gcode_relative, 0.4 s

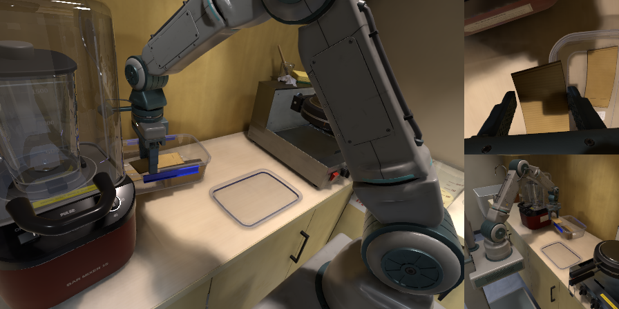R 577 160 131, 0 0 -100, 99 -12 0, 61. Camera 60 392 504, 60 -62 -51, -64 -75 16

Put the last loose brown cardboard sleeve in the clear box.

G91 G1 X77.9 Y-15.8 Z-1.6 A-0.4 B-0.1 C-2.6 S58.0
